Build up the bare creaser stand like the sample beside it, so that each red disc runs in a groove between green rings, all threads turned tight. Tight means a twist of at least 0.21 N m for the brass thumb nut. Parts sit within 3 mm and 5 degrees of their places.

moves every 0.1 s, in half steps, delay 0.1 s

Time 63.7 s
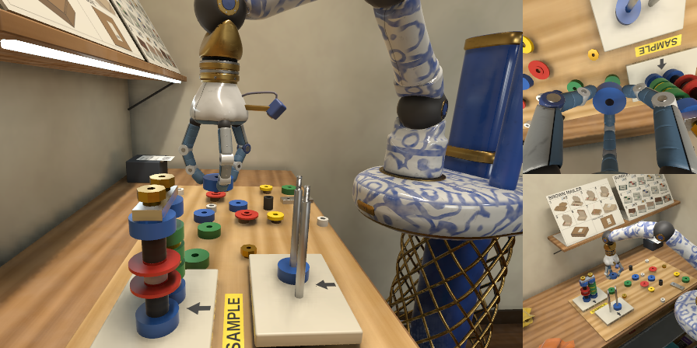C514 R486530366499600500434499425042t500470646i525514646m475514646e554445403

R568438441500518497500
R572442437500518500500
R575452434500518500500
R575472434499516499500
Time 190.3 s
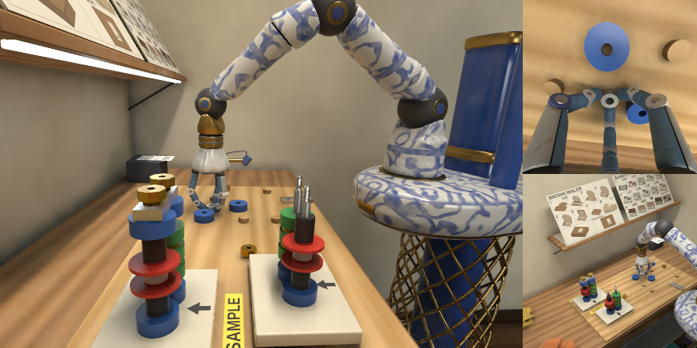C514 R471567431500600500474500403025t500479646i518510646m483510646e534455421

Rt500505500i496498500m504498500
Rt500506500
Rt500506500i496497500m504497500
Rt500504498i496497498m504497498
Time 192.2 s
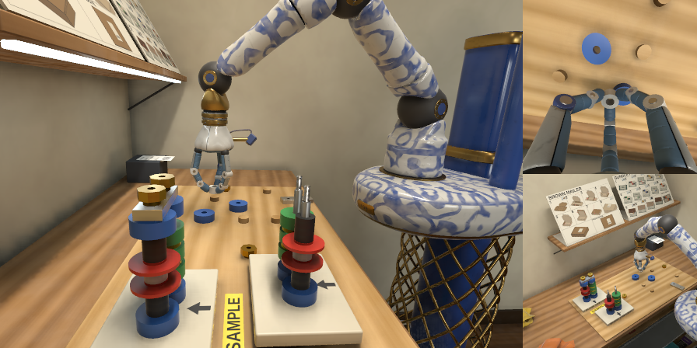C514 R474552425499600500478499403019t500483646i515509646m485509646e543445419

R548448415500490500500
R548452415499490499500
R547452414500488497500
R547450417501488499500
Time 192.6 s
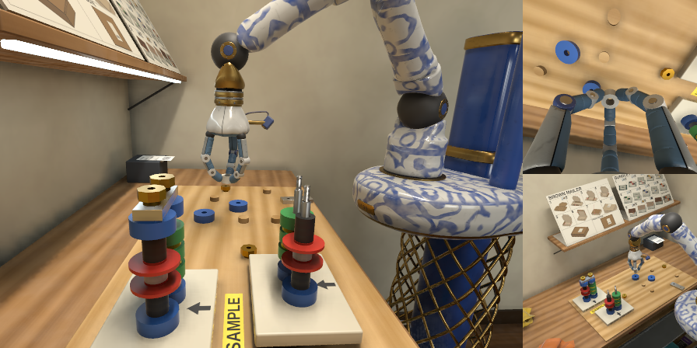C514 R484540407499600500485500401019t500483646i515509646m485509646e555438414

R546448418500490500500
R544444420499490499500
R544442420499490499500e541486487
R546444421500490500500
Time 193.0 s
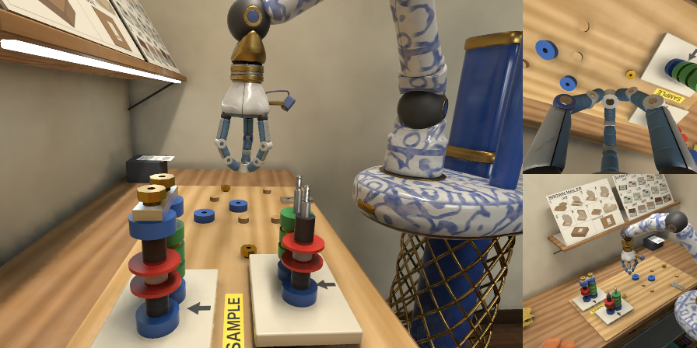C514 R494529390500600500493500400019t500483646i515509646m485509646e565433412

R548446418500490500500
R548456415499490499500
R548466410499490499500
R548482410499490499500
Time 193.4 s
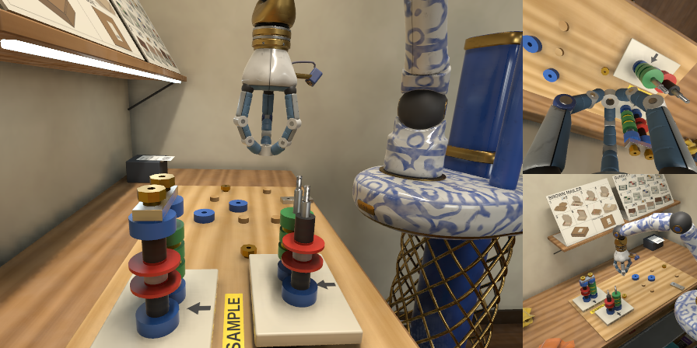C514 R504518372499600500501500400019t500483646i515509646m485509646e573431409

R546498418500490500500
R534510441500492500500
R523518460
R510516482
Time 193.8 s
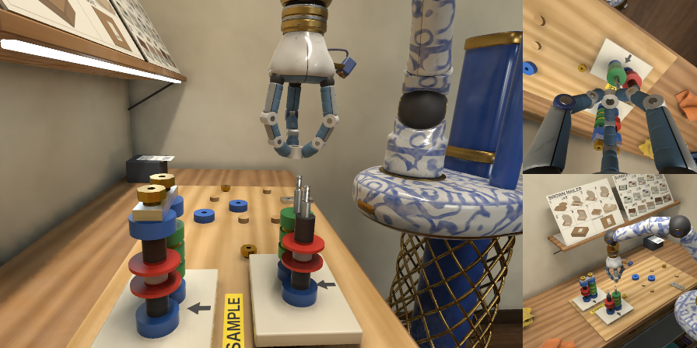C514 R514516355499600501507501400019t500483646i515509646m485509646e576432404

R503512494499500499500
hold
hold
hold
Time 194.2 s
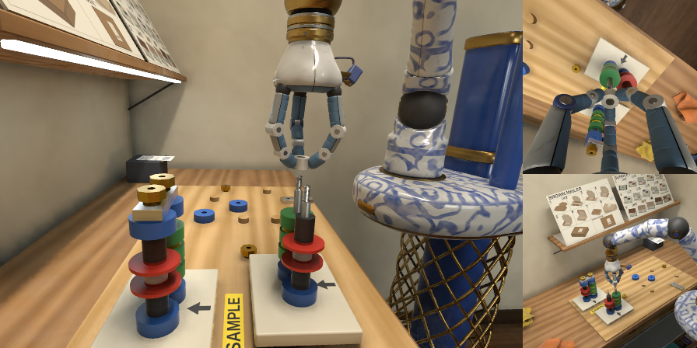C514 R515519353500600500508500400019t500483646i515509646m485509646e575433403

R500514500
R500528500
R500536500e500510486
R501538501
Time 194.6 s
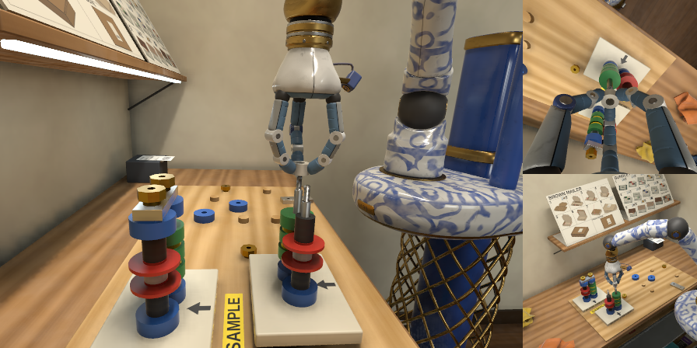C514 R515522353500600500508500400019t500483646i515509646m485509646e575434402

R501544501
R499548501
R499544501
R500534500
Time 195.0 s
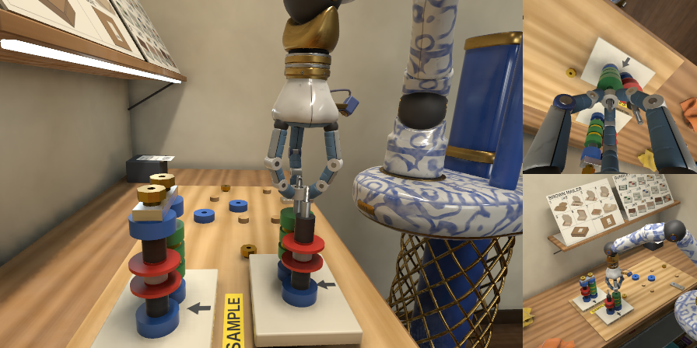C514 R515531353500600500508500400019t500483646i515509646m485509646e574436399

R500520500
R500506500
hold
hold
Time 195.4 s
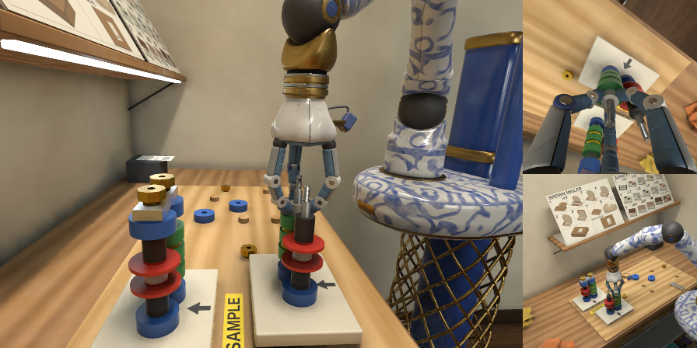C514 R515536353500600500508500400019t500483646i515509646m485509646e573438398

Rt500512494i486492492m515492492
Rt500504498i495497498m505497498
R500498500t500499500i501500500m499500500
Rt500499500i501501500m499500500
Rt500498500i501501500m499501500
Rt500498500i502501500m498501500
Rt500498500
hold
Rt500498500m499501500
R500500500
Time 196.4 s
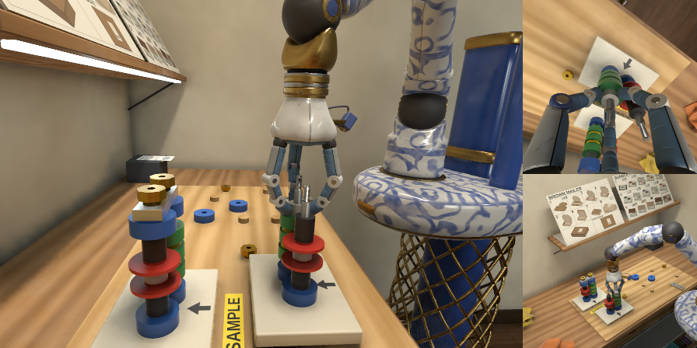C514 R515536353500600500508500400028t500478647i519511646m481511647e573438398

Ri501500500m499501500
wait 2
R500482500t500495500i505503500m495503500
R499462501t500489500i510506500m490505500
R497442506t500487500i512507500m488506500
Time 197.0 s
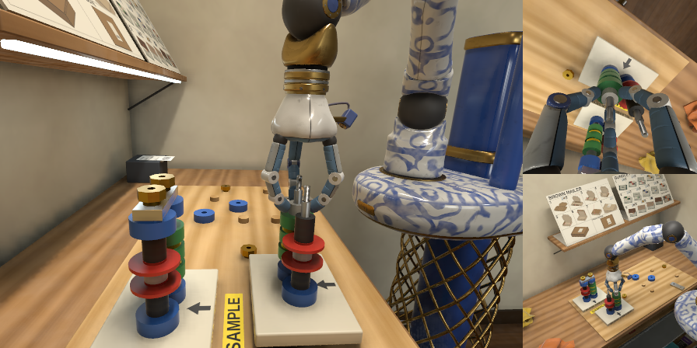C514 R515534353500600500508500400034t500475647i522512647m478513647e573437398

R493434513
R477440537
R460458562
R450486578
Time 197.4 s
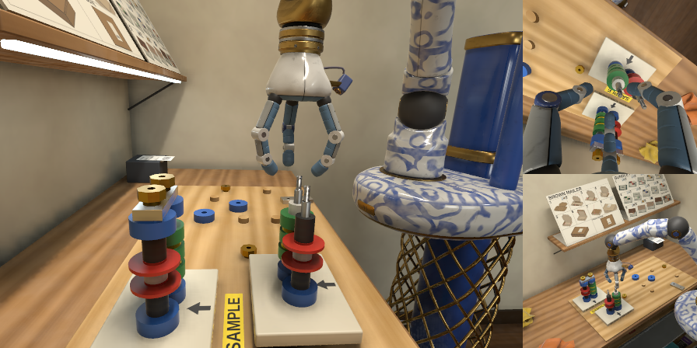C514 R512521358500600500508500400057t500463647i532518647m468518647e574433403

R445510583e479498518
R443530582
R443540579
R443544579
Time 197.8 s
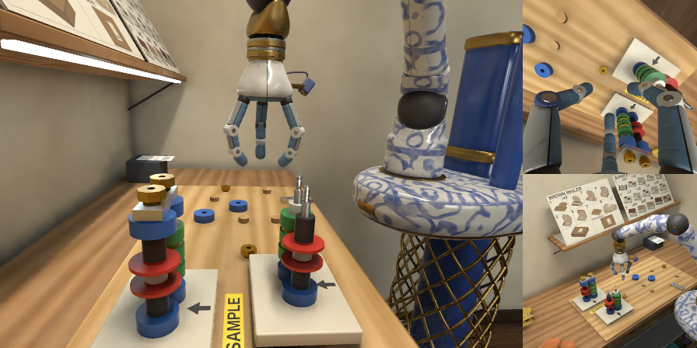C514 R500524375500600500508500400058t500463647i532518647m468518647e570433408

R443546576
R446546573
R445546575
R443544576
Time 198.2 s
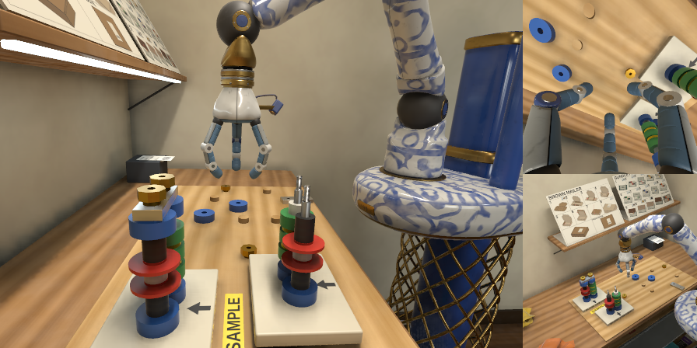C514 R488534391500600500508500400058t500463647i532518647m468518647e560436411

R443542576e452530511
R446542576
R446546573
R452554568
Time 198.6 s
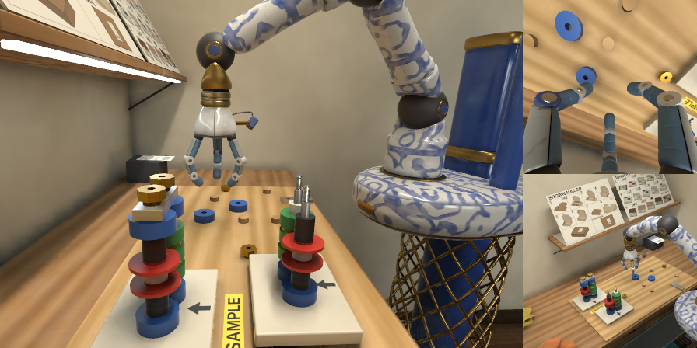C514 R476544408500600500508500400058t500463647i532518647m468518647e549443414

R462556552
R477550531
R491540514
R499524504
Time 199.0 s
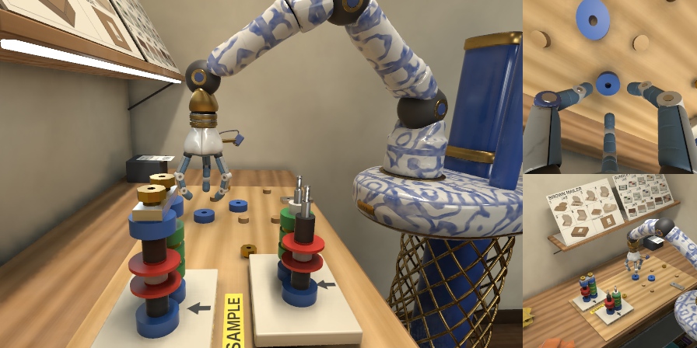C514 R469555417500600500508500400058t500463647i532518647m468518647e539450418

R499512501
R500504500
hold
hold
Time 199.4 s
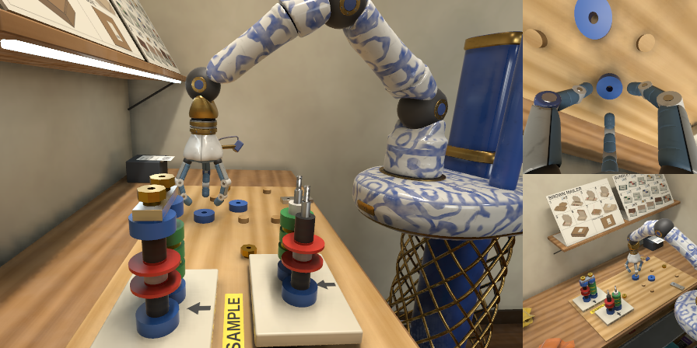C514 R469557417500600500508500400058t500463647i532518647m468518647e538452418

hold
R499510501
R500522503
R500536503
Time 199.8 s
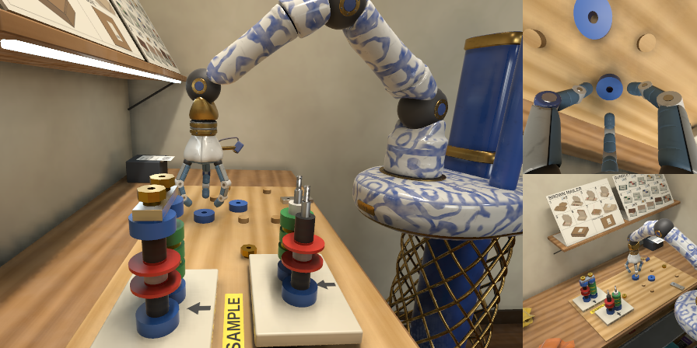C514 R469559418500600500508500400058t500463647i532518647m468518647e538452418

R500540500t500502500i498499500m502499500
R500534500t500504499i495497499m505497499
R500522500t500502500i498499500m502499500
R501510501t500505499i494497499m506497499
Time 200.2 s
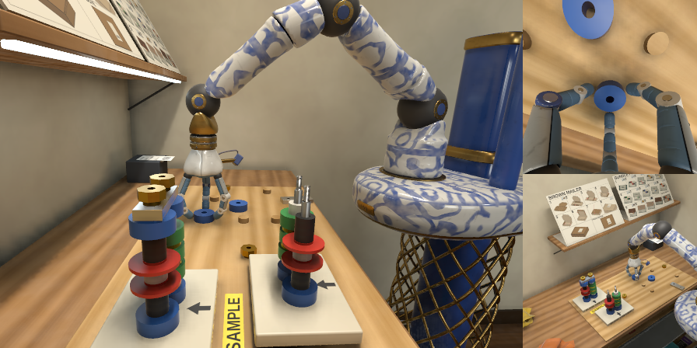C514 R469566418500600500508500400052t500466646i530517646m470517646e535456418

Rt500499500i501500500m499501500
Rt500499500
Rt500501501i499499501m499501501
Rt500504500i496498500
Ri496498500m500501500
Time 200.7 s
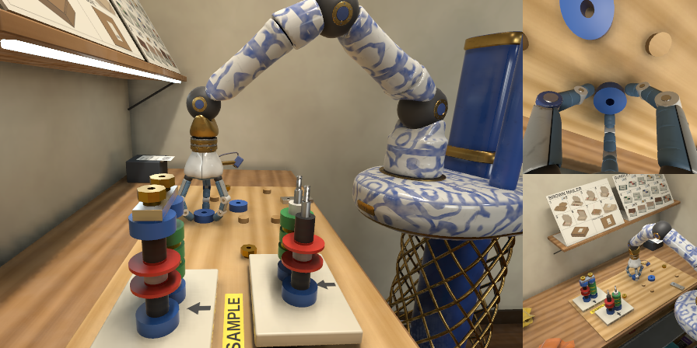C514 R469567418500600500508500400051t500466646i529516646m470517646e535456418

Rt500505500i495498500
Ri500501500
Rt500503499i495497498m506496498
Rt500508497i488492495m515491495
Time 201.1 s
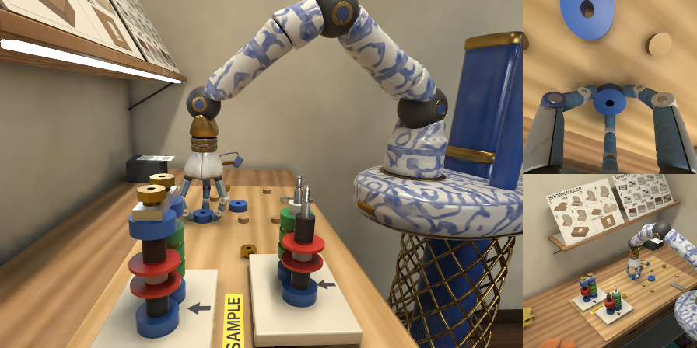C514 R469567418500600500508500400046t500471647i526515647m470518647e535456418

Rt500513494i480488491m522487491
Rt500515494i480489491
hold
Ri480491491
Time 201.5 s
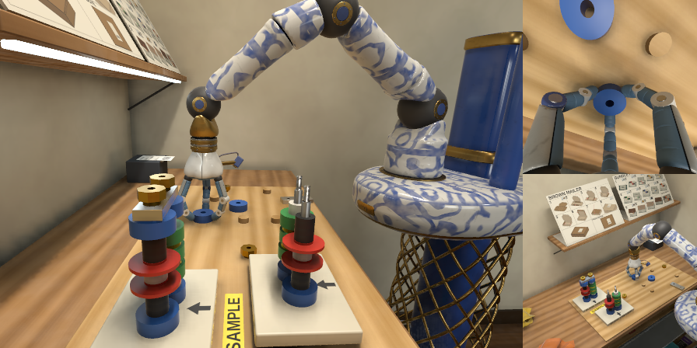C514 R469567418500600500508500400042t500472646i525513646m472516646e535457418

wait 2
R500480500
R500458497e517480494
R510434484
R523420469
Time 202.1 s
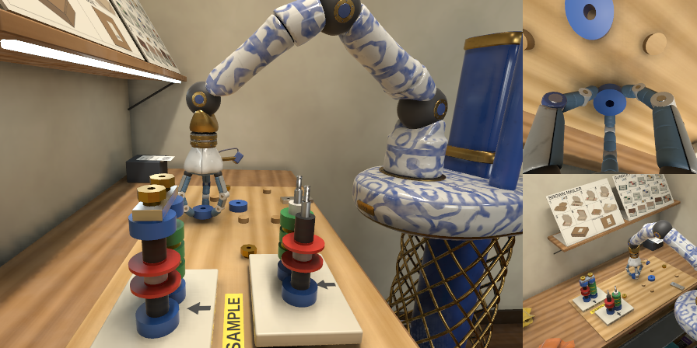C514 R469563418500600500508500400042t500472646i525513646m472516646e536455417

R538422451
R548432435
R554440424
R557442421
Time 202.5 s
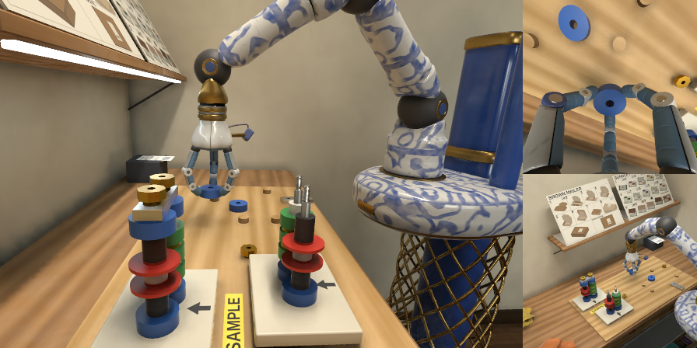C514 R476548408499600500508500400042t500472646i525513646m472516646e547444414

R555444422e557470478
R555444422
R557442421
R557440424i480492491
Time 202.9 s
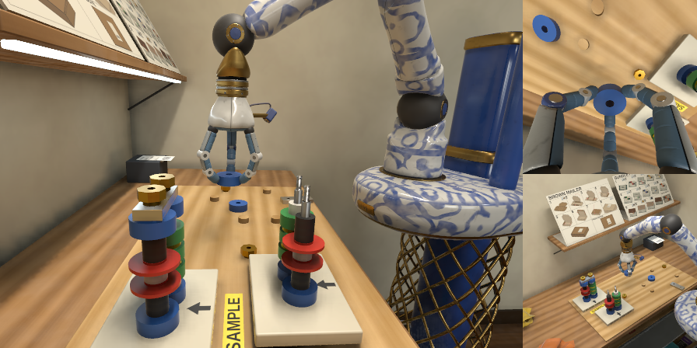C514 R488535391499600500508500400042t500472646i525513646m472516646e559437410

R554440424
R554440424
R555442422
R557448421
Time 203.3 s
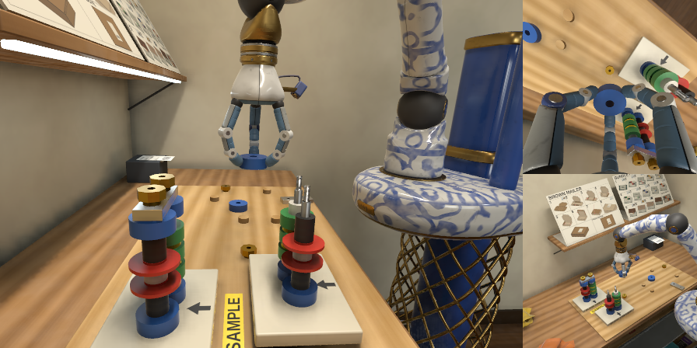C514 R500523375500600500508500400042t500472646i524513646m472516646e569433409

R557466421e530500479
R554486424
R544506439
R527520462
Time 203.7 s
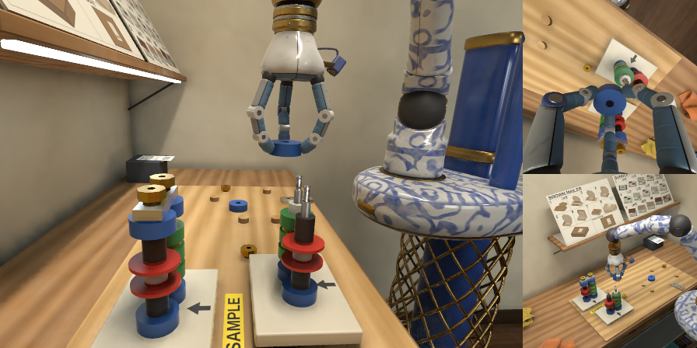C514 R512515358500600500508500400042t500472646i524513646m472516646e576432405

R511518483
R503510494
R500504500
Ri480492491m521489491
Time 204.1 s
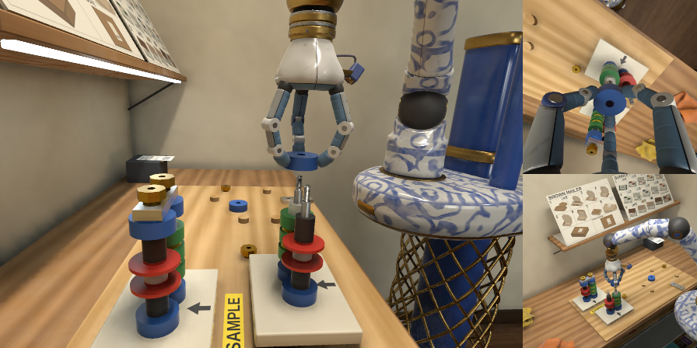C514 R516518353500600500508500400042t500472646i524513646m472516646e576433403

hold
hold
R500510503
R501522501
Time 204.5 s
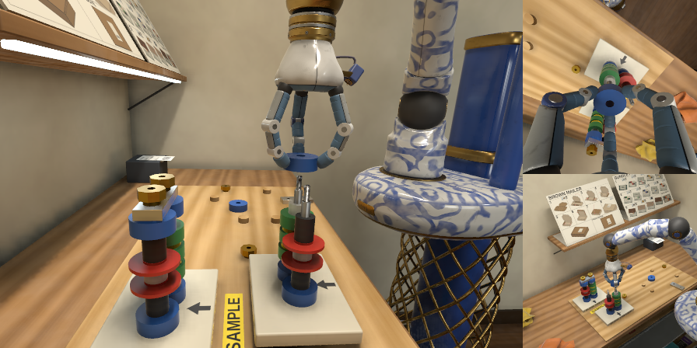C514 R516519353500600500508500400042t500473646i524514646m472516646e576433403

R501530501
R501532501
R500534500
R500534500m522490491
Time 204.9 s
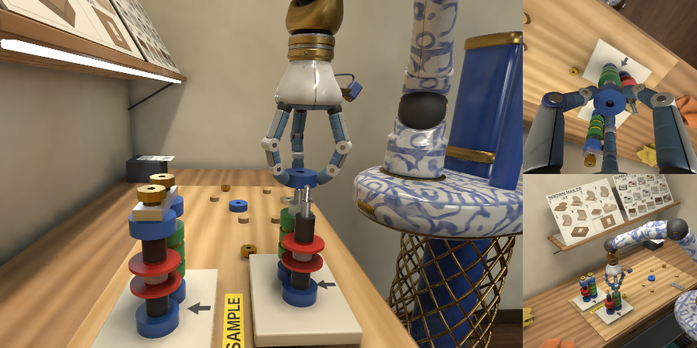C514 R516526353500600500508500400042t500473646i524514646m472516646e576434401

R500528500
R501522501
R501512501
R500504500
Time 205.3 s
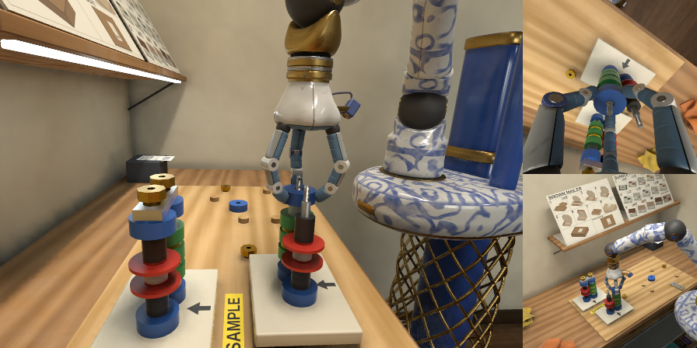C514 R516531353500600500508500400042t500473646i524514646m472517646e574436400

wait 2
Rt500510496i484494494m516492494
Rt500503499i494498499m506497499
Rt500499500i501500500m499500500
Rt500499500i501501500m499501500
Rt500498500i501501500m499501500
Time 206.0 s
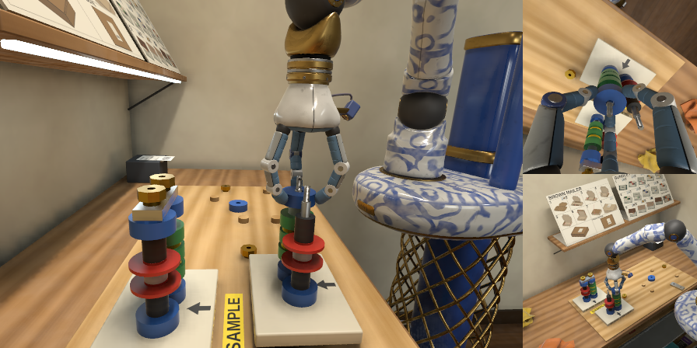C514 R516532353500600500508500400044t500472646i525514646m471517646e574436400

Rt500498500i501501500m499501500
Rt500498500i502501500m499501500
hold
Rt500498500i502501500
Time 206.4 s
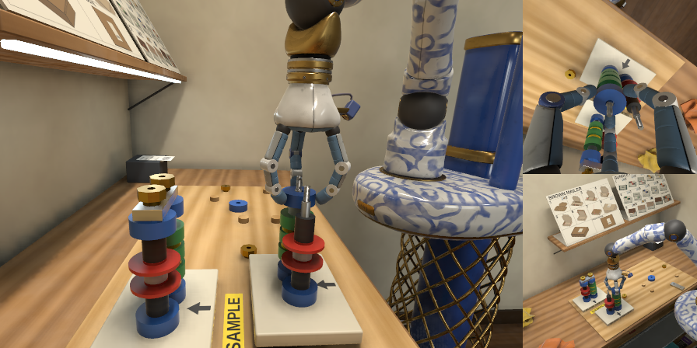C514 R516532353500600500508500400049t500469646i527515646m470518646e574436400

Rt500498500i502501500m501499500
Rt500498500
Rt500498500i501501500
hold
R500496500t500497500i503502500m498501500
R500482500
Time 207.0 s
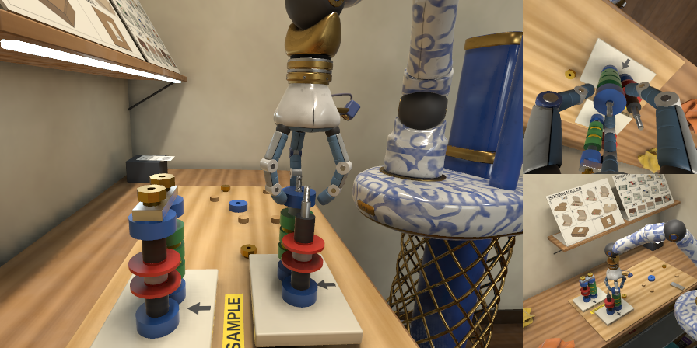C514 R516532353500600500508500400053t500466646i530517647m470518646e574436400

R499466504
R493460521500502500500
R486464542500506500500
R479476569500512500500
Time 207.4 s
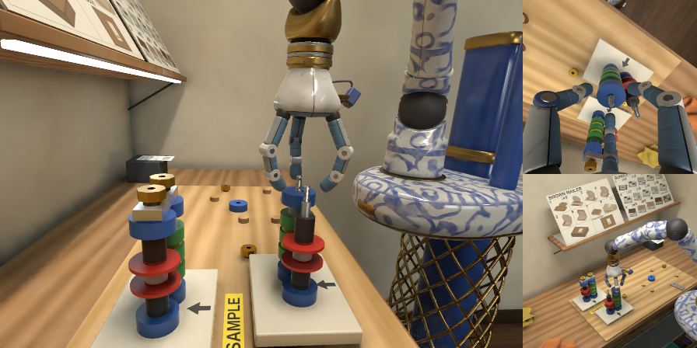C514 R515526355500600500507500400058t500464646i532518647m468519646e575434402

R470490589500514500500e501482533
R466504599501516499500
R467516597501516499500
R467526597501518501500
